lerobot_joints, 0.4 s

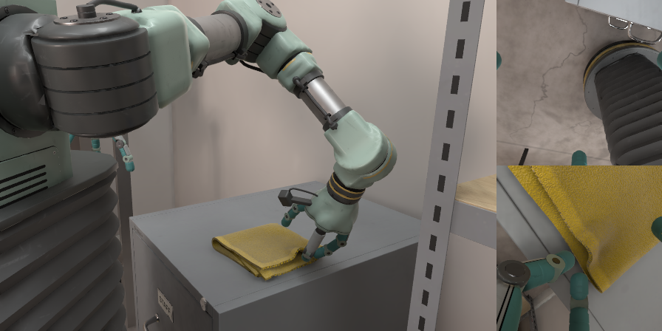R joints 104 8 129 112 74 87 47, 406 -408 40, 30 34 -89, 94 -25 22, 55, tips 0 -14 147, 67 39 147, -14 8 147. L joints 98 24 -97 103 -115 102 -44, 475 75 159, 0 0 -100, 0 -100 0, 142, tips 0 82 147, 71 -41 147, -71 -41 147. Torso joints 260. Camera -316 -441 394, 94 20 -26, 21 -98 1
{"right_j1.pos": 103.8, "right_j2.pos": 7.9, "right_j3.pos": 129.0, "right_j4.pos": 112.3, "right_j5.pos": 73.8, "right_j6.pos": 87.4, "right_j7.pos": 46.9, "right_grip.pos": 39, "right_thumb_x.pos": 0.0, "right_thumb_y.pos": -13.6, "right_thumb_z.pos": 146.9, "right_index_x.pos": 67.3, "right_index_y.pos": 38.6, "right_index_z.pos": 147.0, "right_middle_x.pos": -13.7, "right_middle_y.pos": 7.9, "right_middle_z.pos": 146.7, "left_j1.pos": 98.4, "left_j2.pos": 24.4, "left_j3.pos": -97.5, "left_j4.pos": 103.0, "left_j5.pos": -115.2, "left_j6.pos": 101.8, "left_j7.pos": -43.8, "left_grip.pos": 100, "left_thumb_x.pos": 0.0, "left_thumb_y.pos": 82.0, "left_thumb_z.pos": 146.6, "left_index_x.pos": 71.1, "left_index_y.pos": -41.1, "left_index_z.pos": 146.5, "left_middle_x.pos": -71.1, "left_middle_y.pos": -41.1, "left_middle_z.pos": 146.5, "t1.pos": 259.9}

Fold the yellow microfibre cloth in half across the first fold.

{"right_j1.pos": 101.3, "right_j2.pos": 10.2, "right_j3.pos": 131.2, "right_j4.pos": 110.5, "right_j5.pos": 75.7, "right_j6.pos": 88.1, "right_j7.pos": 44.5, "right_grip.pos": 39, "right_thumb_x.pos": 0.0, "right_thumb_y.pos": -13.6, "right_thumb_z.pos": 146.9, "right_index_x.pos": 67.7, "right_index_y.pos": 38.7, "right_index_z.pos": 146.8, "right_middle_x.pos": -13.6, "right_middle_y.pos": 8.0, "right_middle_z.pos": 146.7, "left_j1.pos": 98.5, "left_j2.pos": 24.4, "left_j3.pos": -97.5, "left_j4.pos": 103.0, "left_j5.pos": -115.2, "left_j6.pos": 101.8, "left_j7.pos": -43.8, "left_grip.pos": 100, "left_thumb_x.pos": 0.0, "left_thumb_y.pos": 82.0, "left_thumb_z.pos": 146.6, "left_index_x.pos": 71.1, "left_index_y.pos": -41.1, "left_index_z.pos": 146.5, "left_middle_x.pos": -71.1, "left_middle_y.pos": -41.1, "left_middle_z.pos": 146.5, "t1.pos": 259.9}
